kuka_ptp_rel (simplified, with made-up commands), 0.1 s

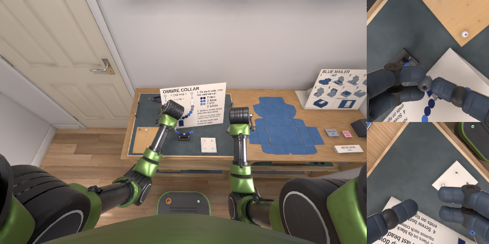R joints 1 -3 117 -25 -83 -143, 480 -273 1028, -1 0 -100, -74 67 0, 20, tips 0 -19 129, 12 18 131, -12 18 131. L joints -24 8 99 -36 -88 -120, 530 97 998, 1 0 -100, 75 66 1, 5, tips 0 12 128, 12 -11 130, -12 -10 130. Torso joints 780. Base. Camera 100 0 1769, 50 1 -87, 1 -100 0

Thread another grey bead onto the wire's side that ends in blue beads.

R: GRIP(20.3)
L: PTP_REL {A1 -2.51, A2 1.70, A3 -1.71, A4 -0.72, A5 -1.45, A6 1.90}
L: GRIP(0.0)
